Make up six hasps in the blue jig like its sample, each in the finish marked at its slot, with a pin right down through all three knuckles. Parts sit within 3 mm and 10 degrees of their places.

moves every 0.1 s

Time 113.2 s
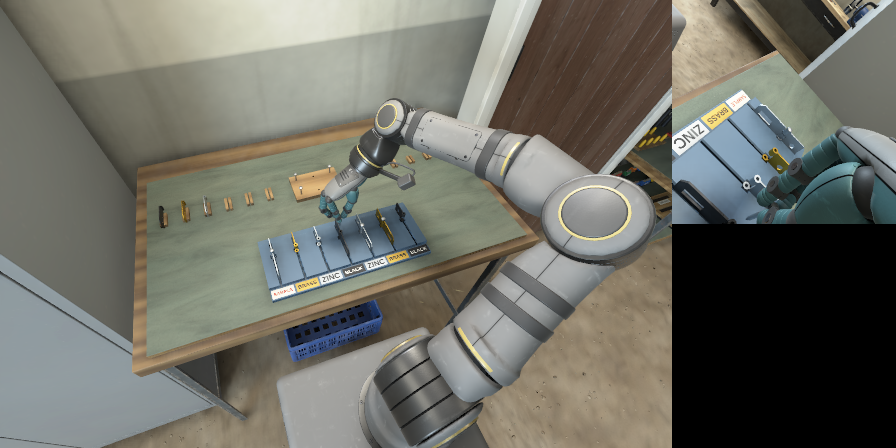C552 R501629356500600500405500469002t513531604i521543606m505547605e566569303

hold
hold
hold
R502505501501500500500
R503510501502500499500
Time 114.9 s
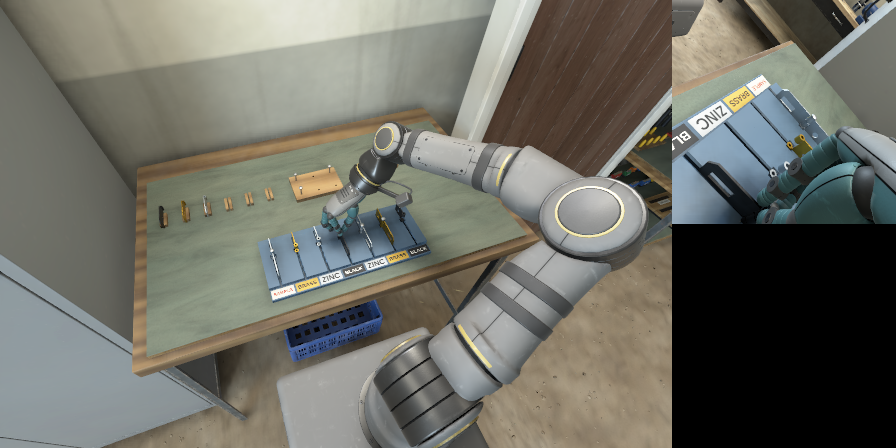C552 R501640356500600502405501468002t513531604i521543606m505547605e568571304

hold
hold
Rt501502500
R500499500t500501500
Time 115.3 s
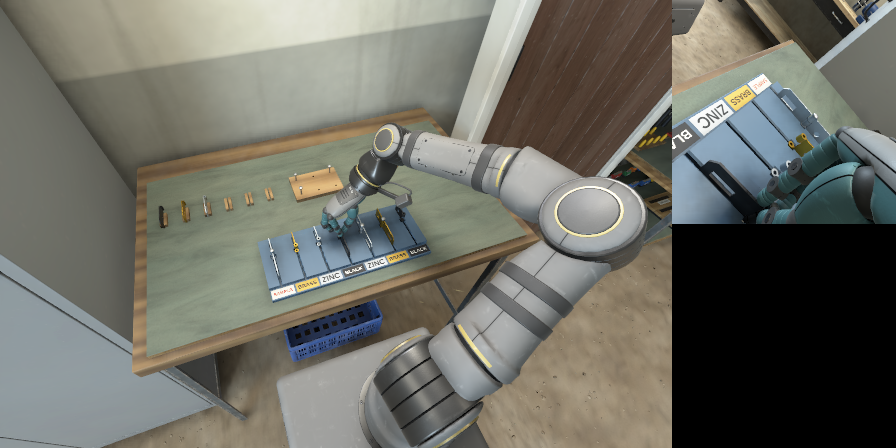C552 R501640356500600502405501468002t513530605i521543606m505547605e568571304

Rt500499500i500501500m500501500
R500497501i500502500m500502500
R497492502t500498499i500503500m500503500
R491487503501500501500t500498500i501507502m500503500
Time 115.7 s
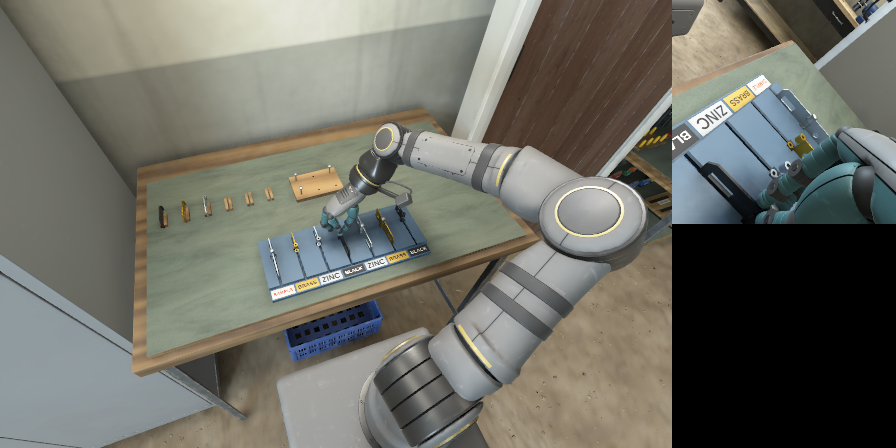C552 R501639356501600502405501468004t513529605i520542606m505548605e568571304

R475488507503500502500t500494500i501510500m500506500
R459492511504500503500t500493500i500516499m500507500
R445498516506500504500t500496500i500512500m500504501
R437501518507500504500t500498500i499506500
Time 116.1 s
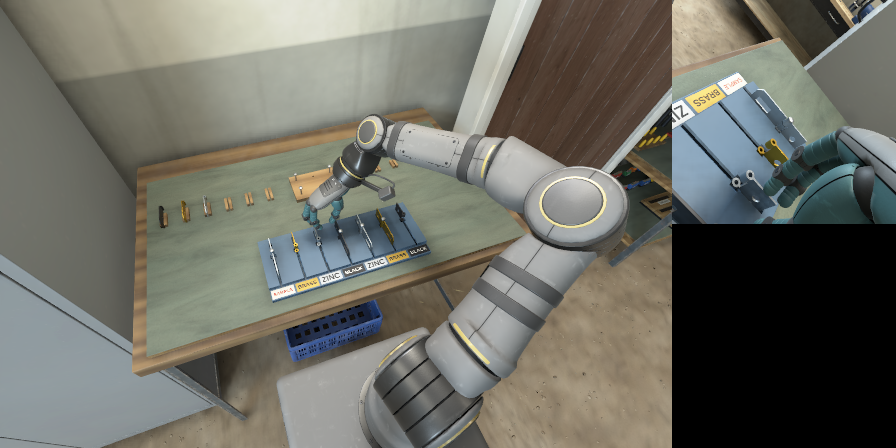C552 R493636358499600505405500468018t513524605i520553606m505555605e563571309

R433503519507500505500
R432504519507500505500i500498499
R432504519507500505500
R431504519508500505500
